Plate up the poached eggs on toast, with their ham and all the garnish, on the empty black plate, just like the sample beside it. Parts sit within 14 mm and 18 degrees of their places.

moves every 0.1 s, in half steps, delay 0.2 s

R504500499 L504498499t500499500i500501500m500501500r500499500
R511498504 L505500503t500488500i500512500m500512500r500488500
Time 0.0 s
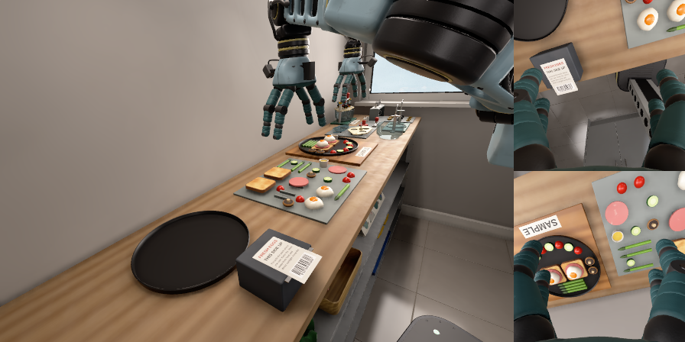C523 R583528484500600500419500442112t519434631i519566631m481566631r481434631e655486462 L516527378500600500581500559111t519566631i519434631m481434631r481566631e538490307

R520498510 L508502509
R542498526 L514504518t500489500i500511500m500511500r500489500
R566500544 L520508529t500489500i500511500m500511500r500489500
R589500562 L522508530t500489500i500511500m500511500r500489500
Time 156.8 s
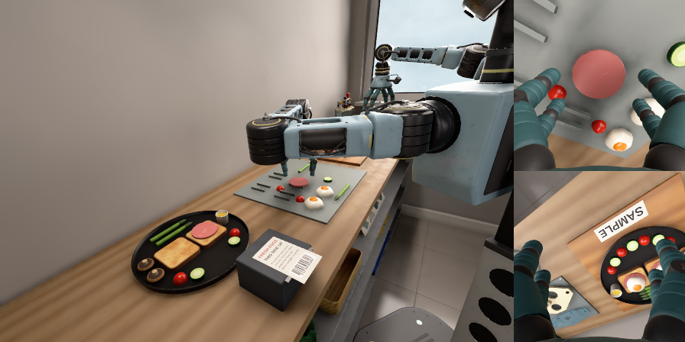C523 R631548524500600500406500465112t519434631i519566631m481566631r481434631e687507474 L528586450500600500599500487078t519547631i519453631m481452631r481547631e501534378

hold
L502498500
hold
L502500500t500499500m500501500r500499500
L502506498t500496500i500506500m500507500r500493500
L502516498500500502500t500499500i500499500m500501500r500499500
L502532500i500501500
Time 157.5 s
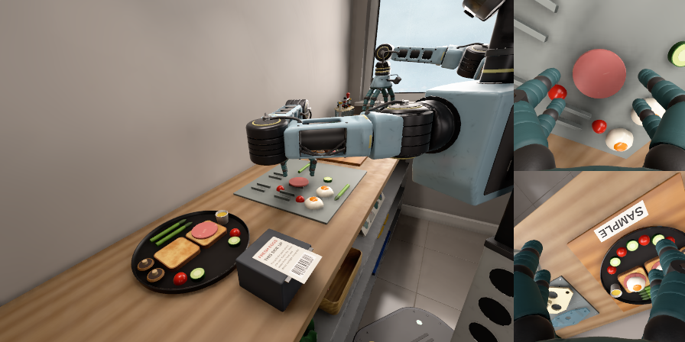C523 R631548524500600500406500465112t519434631i519566631m481566631r481434631e687507474 L528586450500600500599500487078t519547631i519453631m481453631r481547631e501534378

L502544500m500498500
L502544500
L502534500
hold
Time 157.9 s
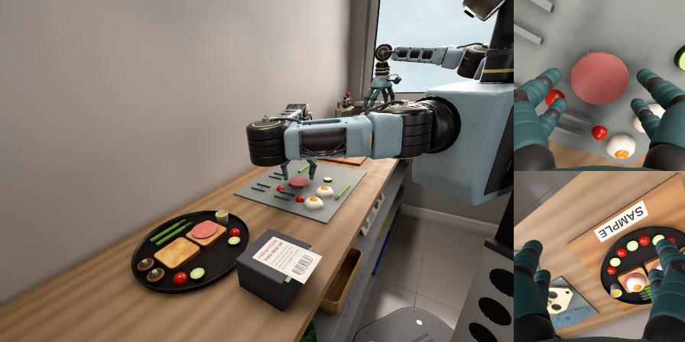C523 R631548524500600500406500465112t519434631i519566631m481566631r481434631e687507474 L528592450500600500599500487075t519546631i519454631m481454631r481545631e501536378

L502506498
L502500498
hold
hold
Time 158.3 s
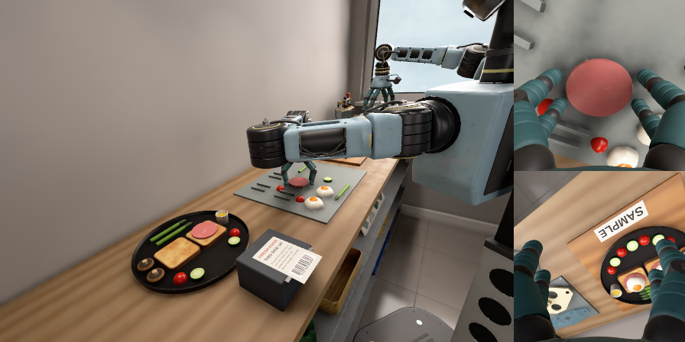C523 R631548524500600500406500465112t519434631i519566631m481566631r481434631e687507474 L528595450500600500599500487075t519546631i519454631m481454631r481545631e501537378

Lt500495500i500504500m500505500r500495500
hold
Lt500495500i500504500
Lt500495500i500504500m500505500r500495500
Lt500495500i500504500m500505500r500495500
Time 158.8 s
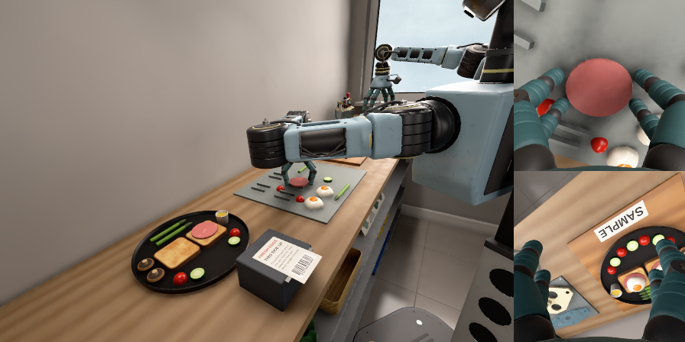C523 R631548524500600500406500465112t519434631i519566631m481566631r481434631e687507474 L528595450500600500599500487065t519540631i519458631m481459631r481541631e501537378

Lt500495500i500504500m500505500r500495500
Lt500501500i500504500m500499500r500499500
Lt500499500i500502500m500502500r500498500
Lt500496500i500505500m500506500r500495500
Li500504500
L502492498
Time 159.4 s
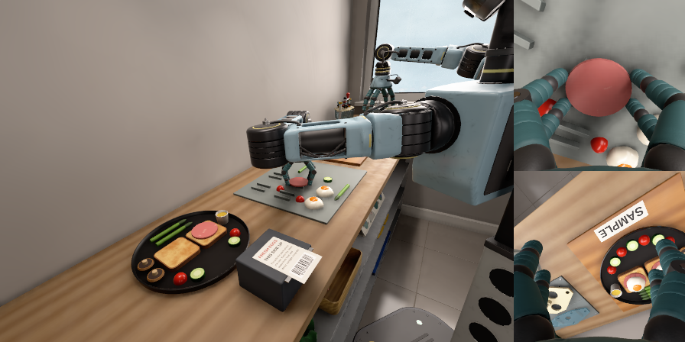C523 R631548524500600500406500465112t519434631i519566631m481566631r481434631e687507474 L528595450500600500599500487060t519538631i519461631m481460631r481538631e501537378

L502482498
L497466496i500504499
L492450491
L479444476
L459446455
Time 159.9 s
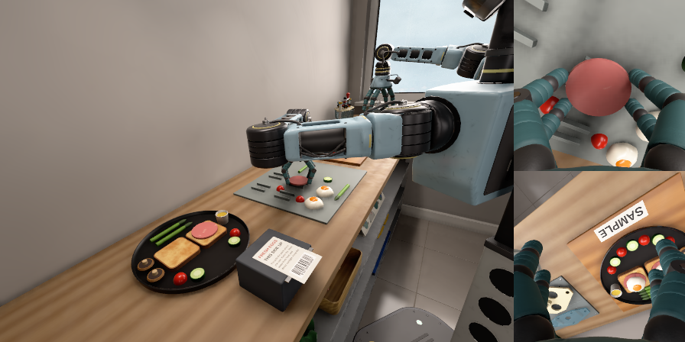C523 R631548524500600500406500465112t519434631i519566631m481566631r481434631e687507474 L528592450500600500599500487060t519537631i519461631m481460631r481538631e501536377

L437460437498500500500
L417478420
L408492412
L404498407
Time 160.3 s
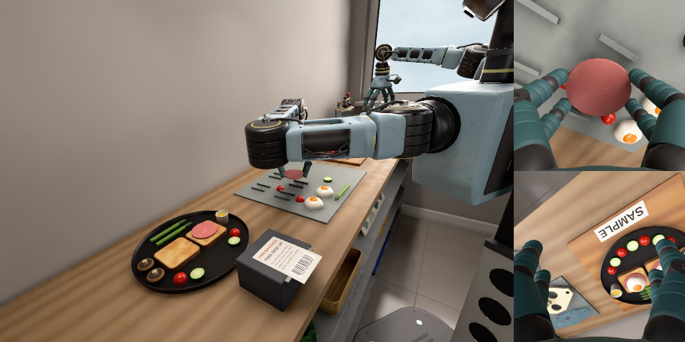C523 R631548524500600500406500465112t519434631i519566631m481566631r481434631e687507474 L520583442500600500599500487059t519537631i519461631m481461631r481538631e500534366

L404498407
L404498407
L404498407
Re496502501 L404500407e527500432
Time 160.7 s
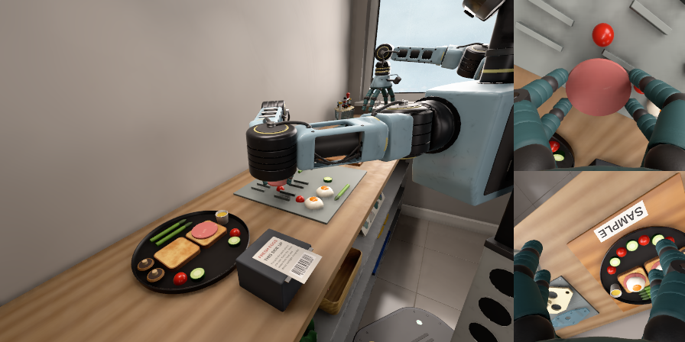C523 R631548524500600500406500465112t519434631i519566631m481566631r481434631e687507474 L503583427500600500599500487059t519537631i519461631m481461631r481538631e503532348

L404500407e527504440
L405498409
L405498409
L405498409
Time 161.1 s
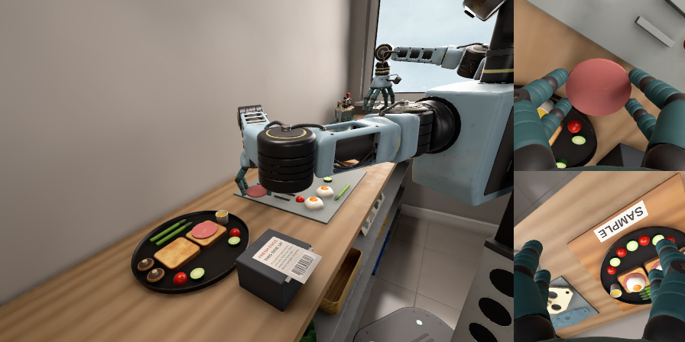C523 R631548524500600500406500465112t519434631i519566631m481566631r481434631e687507474 L486583411500600500599500487059t519537631i519461631m481461631r481538631e508532337

L404498407
L404498407
L402498407e504504491
L403498409
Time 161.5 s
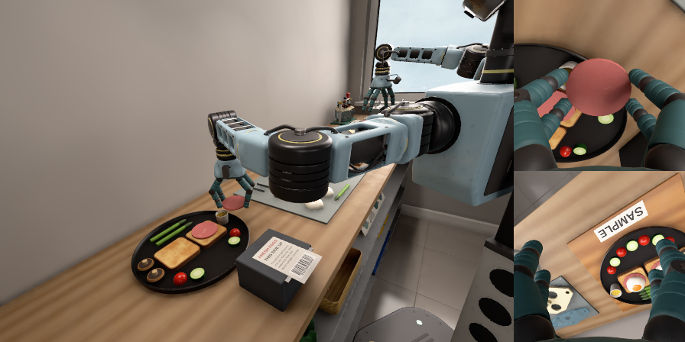C523 R631548524500600500406500465112t519434631i519566631m481566631r481434631e687507474 L470583396500600500599500487059t519537631i519461631m481461631r481538631e512531331

L405498409
L405498409
L412506415
L425522427
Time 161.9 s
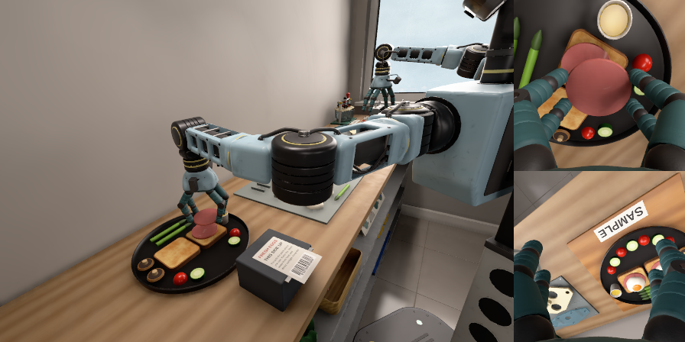C523 R631548524500600500406500465112t519434631i519566631m481566631r481434631e687507474 L453583380501600500599499487059t519537631i519461631m481461631r481538631e511532332

L445538446498498502500
L465548466
L480548483
L493540495
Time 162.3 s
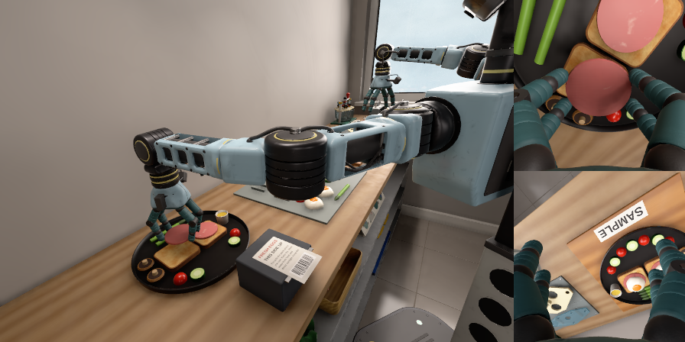C523 R631548524500600500406500465112t519434631i519566631m481566631r481434631e687507474 L440587368501600500599499487059t519537631i519461631m481461631r481538631e509532336

L500528498
hold
hold
hold
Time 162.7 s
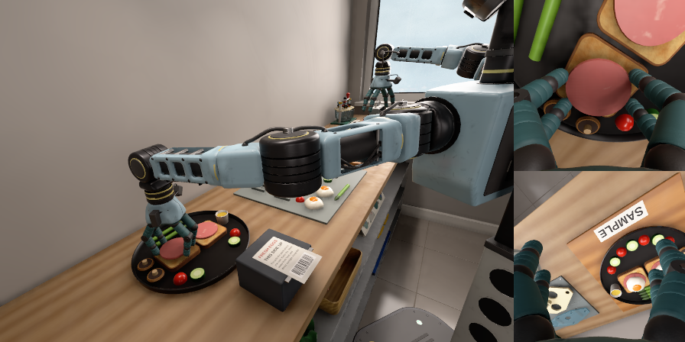C523 R631548524500600500406500465112t519434631i519566631m481566631r481434631e687507474 L438594367500600500599500488059t519537631i519461631m481461631r481538631e508532337

L502498500
hold
Lt500498499i500503500m500504499r500497499
Lt500499500i500501500m500501500r500499500
Lt500501500i500499500m500499500r500501500
Lt500503500i500497500m500497500r500503500
Lt500505500i500495500m500495500r500505500
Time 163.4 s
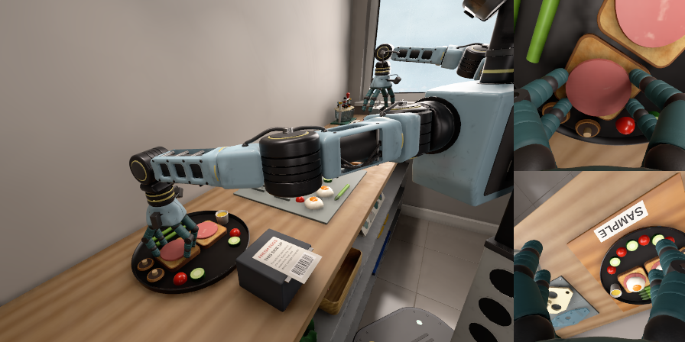C523 R631548524500600500406500465112t519434631i519566631m481566631r481434631e687507474 L438595367500600500599500488061t519538631i519461631m481460631r481538631e508532337

Lt500506500m500495500r500505500
Lm500498500
Lt500502500
L502496500
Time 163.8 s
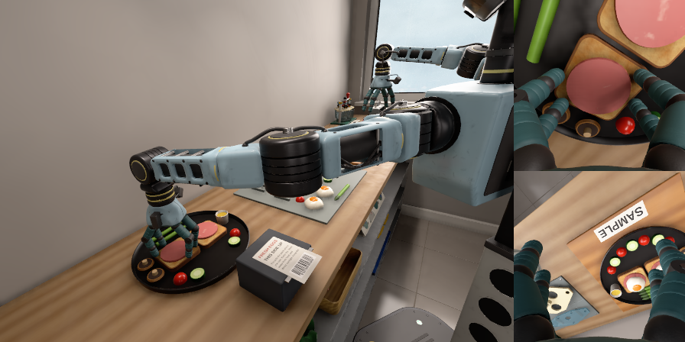C523 R631548524500600500406500465112t519434631i519566631m481566631r481434631e687507474 L438595367500600500599500488071t519544631i519456631m481456631r481543631e508532337

L502486500
L504470501
L516450509500498500500
L530436521500496500500e509502482
L557444540500490500500
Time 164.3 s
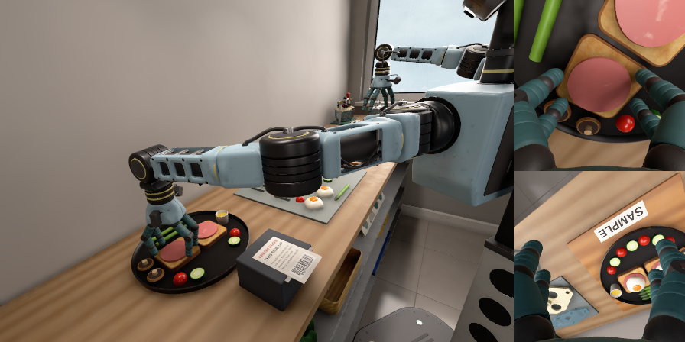C523 R631548524500600500406500465112t519434631i519566631m481566631r481434631e687507474 L438592368500600500599500488072t519544631i519456631m481456631r481544631e509532336

L581462560500486500500
L600480574500482500500
L609492581502480500500
L614496582502478498500e513502481
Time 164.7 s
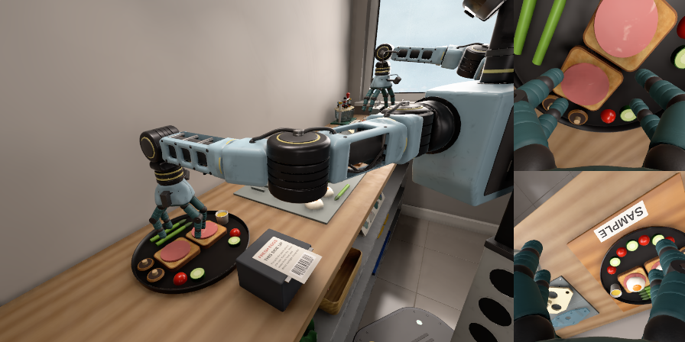C523 R631548524500600500406500465112t519434631i519566631m481566631r481434631e687507474 L448584375499600499600501493072t519544631i519456631m481456631r481544631e512532331

L616500583502478498500e506504491
L616500581502478498500e500504500
L618500581502480498500e495502507
L619500579502480498500e490502512
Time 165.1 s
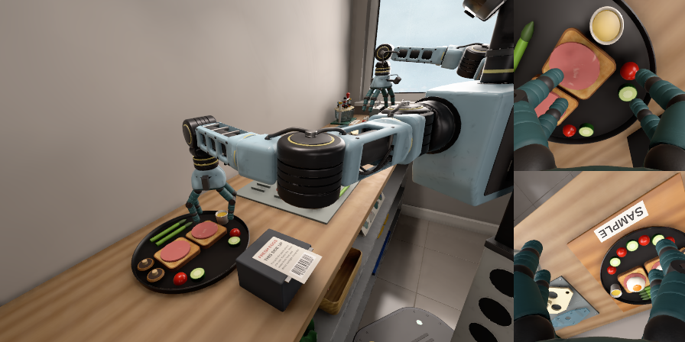C523 R631548524500600500406500465112t519434631i519566631m481566631r481434631e687507474 L466583389499600499600502506072t519544631i519456631m481456631r481544631e514532328

L621498576502480498500
L620500574502478498500
L622500572502478498500
L624500572502478498500
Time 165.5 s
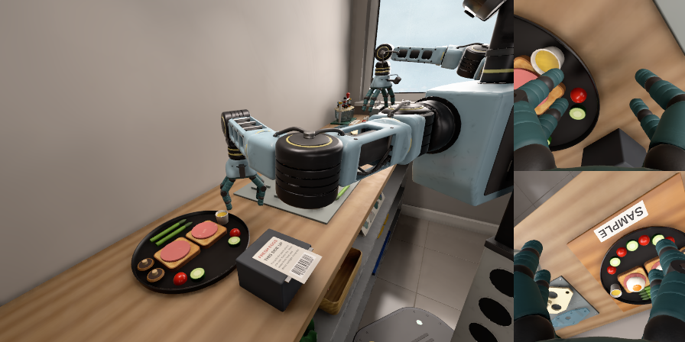C523 R631548524500600500406500465112t519434631i519566631m481566631r481434631e687507474 L486583402498600499598502518072t519544631i519456631m481456631r481544631e512532330

L626500569502480498500
L627500567502480498500
L627500565502480498500
L628500563502478498500
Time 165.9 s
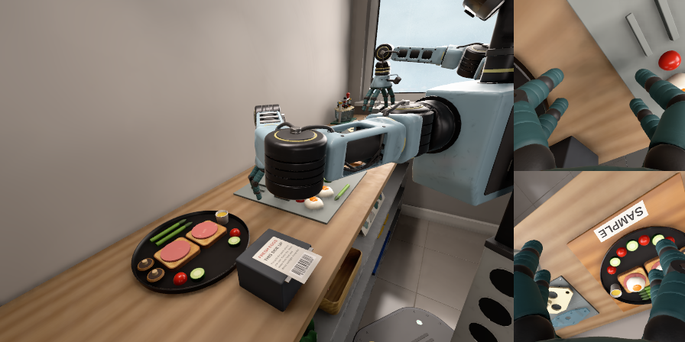C523 R631548524500600500406500465112t519434631i519566631m481566631r481434631e687507474 L506583414498600500595502530072t519544631i519456631m481456631r481544631e507531339

L628500563502478498500
L626502559501480496500
L623504556501480496500e479506620
Re498498498 L616506551500482498500e488502618
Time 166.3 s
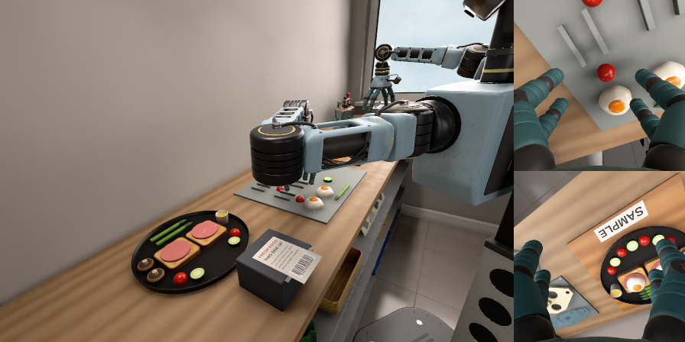C523 R631548524500600500406500465112t519434631i519566631m481566631r481434631e687507474 L530583426499600500590501543072t519544631i519456631m481456631r481544631e502533355

L604508545500484498500
L582508535500488498500
L559506523502490498500
L533504512
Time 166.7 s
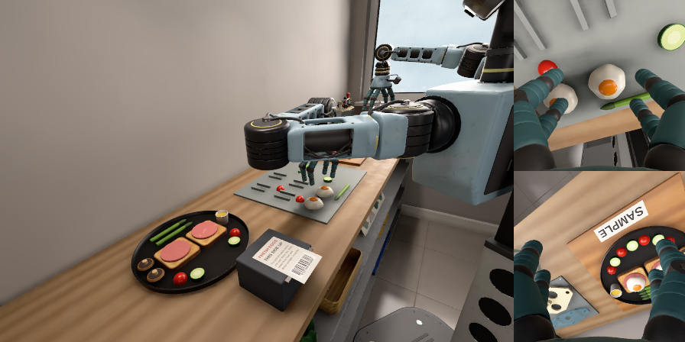C523 R631548524500600500406500465112t519434631i519566631m481566631r481434631e687506474 L546584433499600499586501551072t519544631i519456631m481456631r481544631e501533374

hold
hold
hold
hold
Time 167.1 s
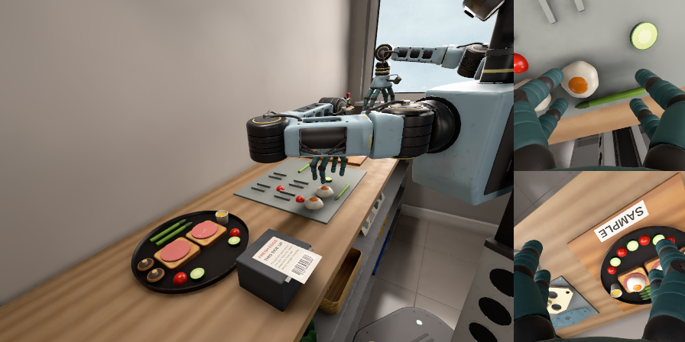C523 R631548524500600500406500465112t519434631i519566631m481566631r481434631e687506474 L552585435500600500584500554072t519544631i519456631m481456631r481544631e501533378

B498503500
B491514500
B483528500
B476539500
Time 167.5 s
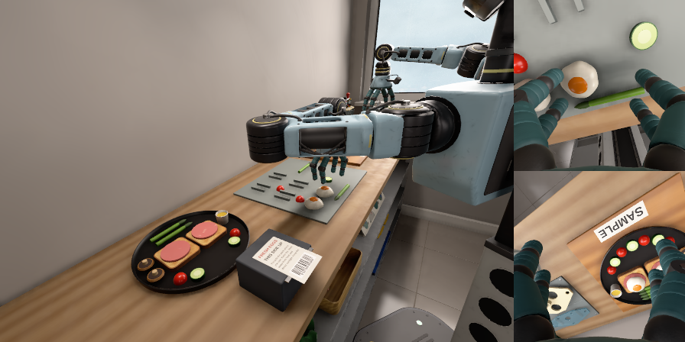C523 R630548523500600499406500465112t519434631i519566631m481566631r481434631e686506472 L551585434500600499584501554072t519544631i519456631m481456631r481544631e500533376

B473544500
L497500494 B473543500
B478536500
B486523500
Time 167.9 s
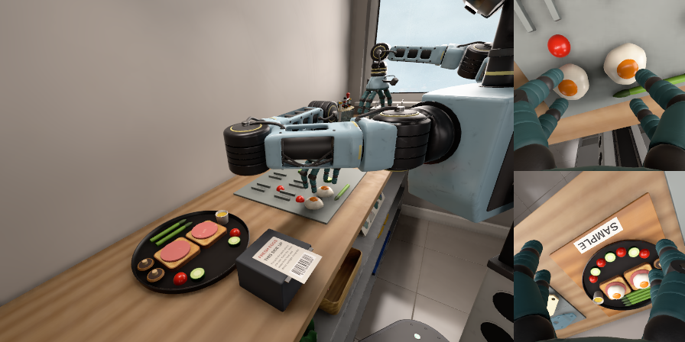C523 R616547505500600500407501465112t519434631i519566631m481566631r481434631e673506456 L537585416500600500584500554072t519544631i519456631m481456631r481544631e487533360

hold
hold
hold
hold
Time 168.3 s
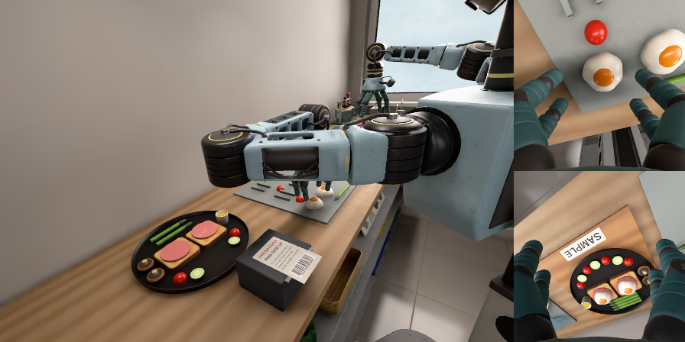C523 R613548501500600500406500465112t519434631i519566631m481566631r481434631e669507450 L534585412500600500584500554072t519544631i519456631m481456631r481544631e483533356

hold
hold
hold
hold
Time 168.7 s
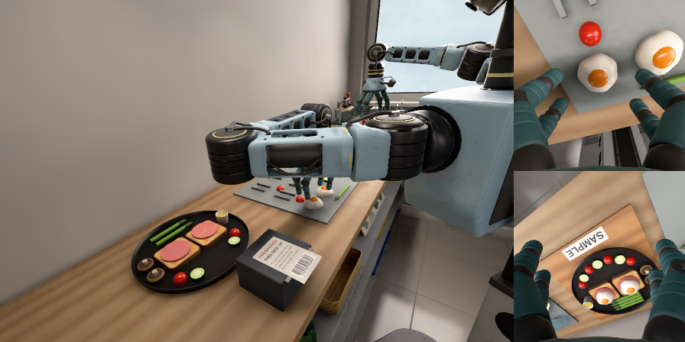C523 R613547501500600500406500465112t519434631i519566631m481566631r481434631e669506450 L534585412500600500584500554072t519544631i519456631m481456631r481544631e483533355

hold
hold
hold
L501506496t500495500i500506500m500505500r500496500
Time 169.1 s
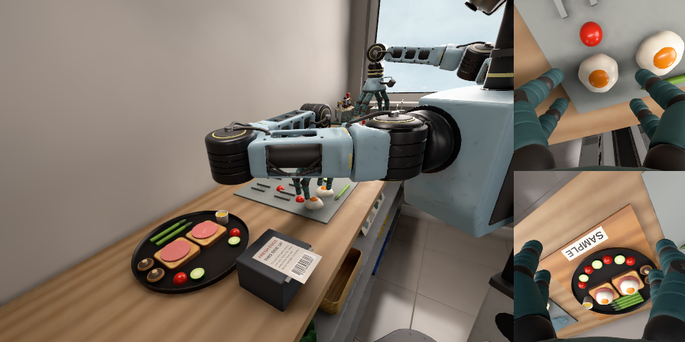C523 R613548501500600500406500465112t519434631i519566631m481566631r481434631e669506450 L534585412500600500584500554072t519544631i519456631m481456631r481544631e483533355

L501516496
L501524496t500495500r500495500
L501530496t500495500i500505500m500505500r500495500
L501536496t500499500i500502500m500502500r500498500
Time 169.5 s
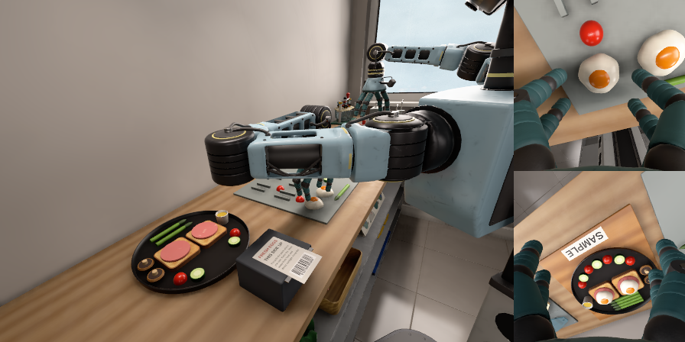C523 R613548501500600500406500465112t519434631i519566631m481566631r481434631e669506450 L534587412500600500584500554062t519539631i519461631m481460631r481540631e483534355

L502542498t500495499i500508499m500508499r500493499
L502540498t500498500i500503500m500502500r500497500
L502536498t500494499i500508499m500508499r500492499
L502522498t500501500i500498500m500499500r500501500
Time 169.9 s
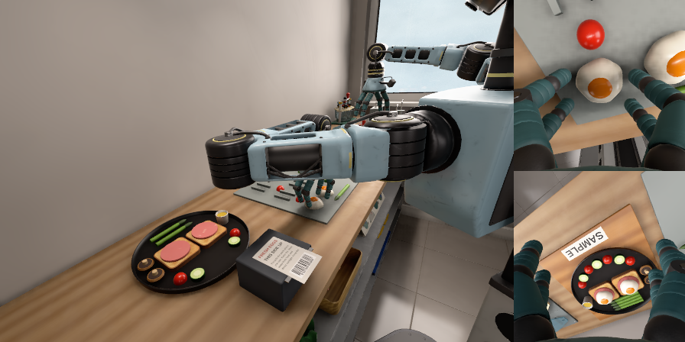C523 R613548501500600500406500465112t519434631i519566631m481566631r481434631e669506450 L534594412500600500584500554052t519535631i519466630m481465631r481535631e483536355

hold
L502502498i500496501
hold
Lr500502500
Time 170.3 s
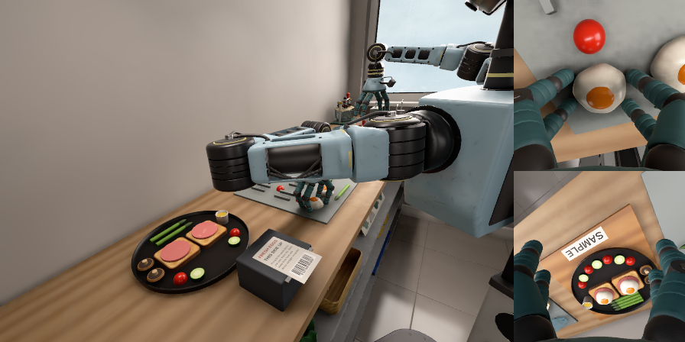C523 R613548501500600500406500465112t519434631i519566631m481566631r481434631e669506450 L534597411500600500584500554054t519536631i519465631m481465631r481535631e483537354

Li500499500
Lt500495500i500505500m500505500r500495500
Lr500495500
Lt500495500
Lt500495500i500505500m500505500r500495500
Lt500495500i500505500m500505500r500495500
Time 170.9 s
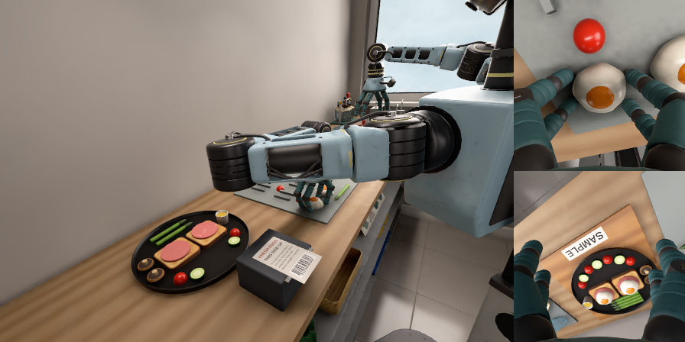C523 R613548501500600500406500465112t519434631i519566631m481566631r481434631e669506450 L534597411500600500584500554048t519532631i519467631m481468631r481532631e483537354

Lt500501500i500501500
Lt500501500m500499500r500495500
Lt500497500i500505500m500504500r500497500
Lt500495499i500505499m500505499r500496499
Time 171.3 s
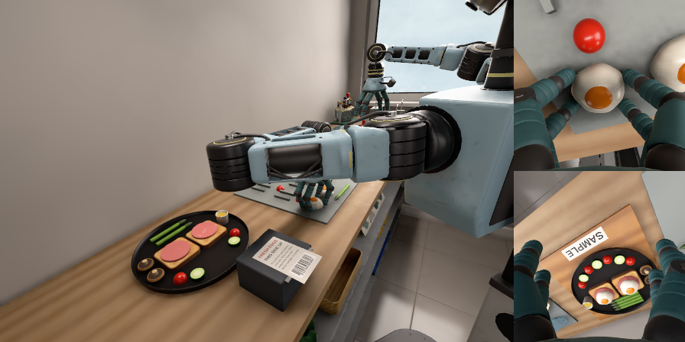C523 R613548501500600500406500465112t519434631i519566631m481566631r481434631e669506450 L534597411500600500584500554047t519531631i519468631m481470631r481529631e483537354

Li500506499r500496499
Lr500495499
Lt500497500
L502494500r500496500
L502484500
L500468498
L495450495
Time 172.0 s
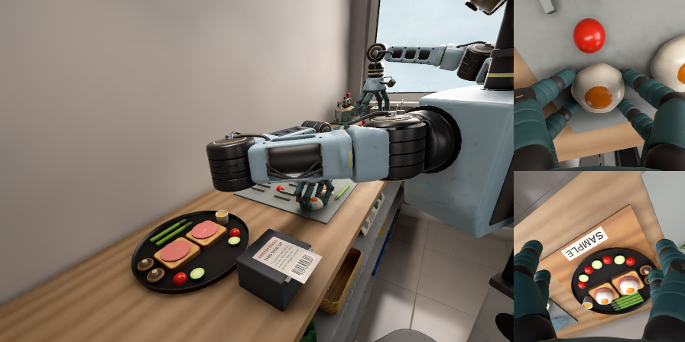C523 R613548501500600500406500465112t519434631i519566631m481566631r481434631e669506450 L534596411500600500584500554045t519530631i519469631m481470631r481529631e483537354

L484440489
L468434484
L446442472
L421458460
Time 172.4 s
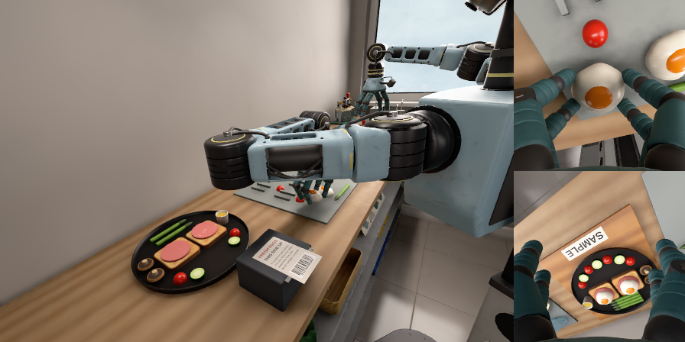C523 R613548501500600500406500465112t519434631i519566631m481566631r481434631e669506450 L532587410500600500584500554045t519530631i519469631m481470631r481529631e483534351

L401476450
L387488444
L381496442
L378498440
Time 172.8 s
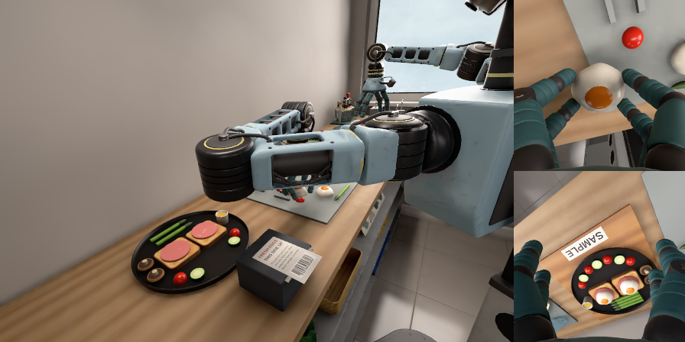C523 R613548501500600500406500465112t519434631i519566631m481566631r481434631e669506450 L516581403501600500584499554045t519530631i519469631m481470631r481529631e483532334

L378500440
L378500440e529498427
L380500440e527504442
L380500440
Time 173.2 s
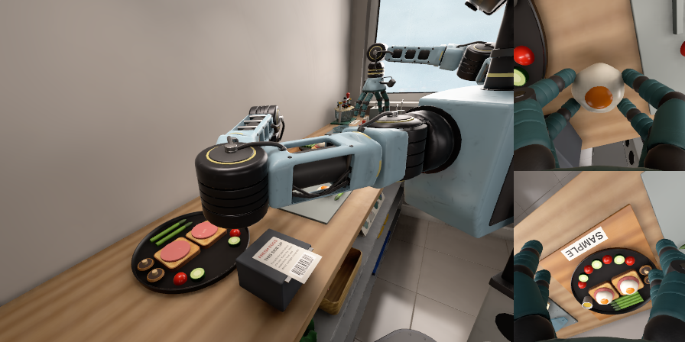C523 R613548501500600500406500465112t519434631i519566631m481566631r481434631e669506450 L495581394501600500584499554045t519530631i519469631m481470631r481529631e489531317

L380500440
L378500440
L379498442
L379498442
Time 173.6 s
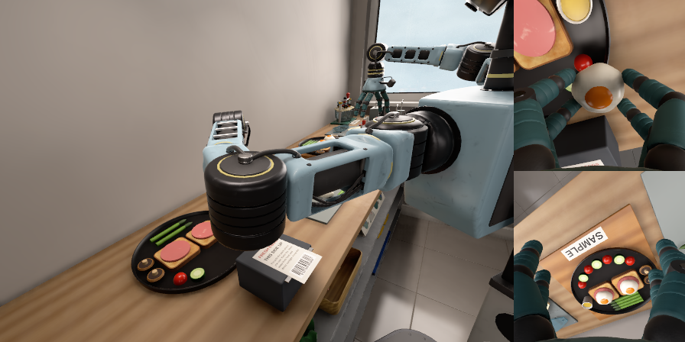C523 R613548501500600500406500465112t519434631i519566631m481566631r481434631e669507450 L474581384501600501584499554045t519530631i519469631m481470631r481529631e493532309

L381500442e498502500
L381500442e494506509
L390508446
L405522453
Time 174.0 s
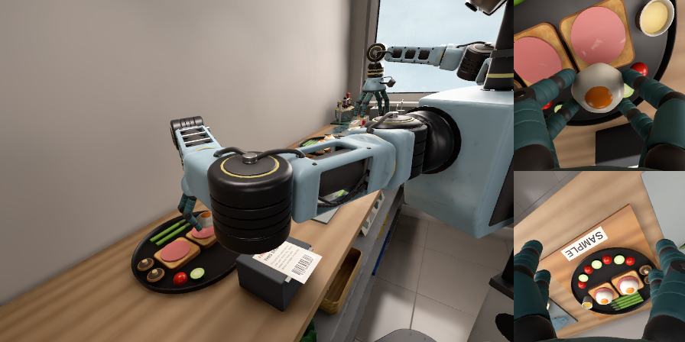C523 R613548501500600500406500465112t519434631i519566631m481566631r481434631e669507450 L453581374501600501584499554045t519530631i519469631m481470631r481529631e493532309

L428538465
L455548476
L475548487
L491542494
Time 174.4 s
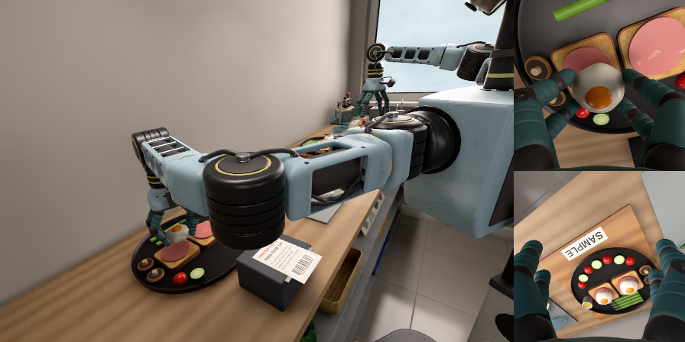C523 R613548501500600500406500465112t519434631i519566631m481566631r481434631e669507450 L439587368501600500584499554045t519530631i519469631m481470631r481529631e491532311

L498528498
L502516500
hold
hold
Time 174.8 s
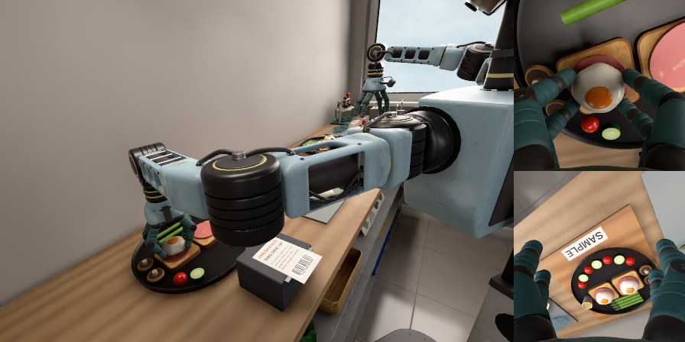C523 R613548501500600500406500465112t519434631i519566631m481566631r481434631e669507450 L438593367500600500584500554045t519530631i519469631m481470631r481529631e491532312

hold
hold
hold
L504496499
L504496501
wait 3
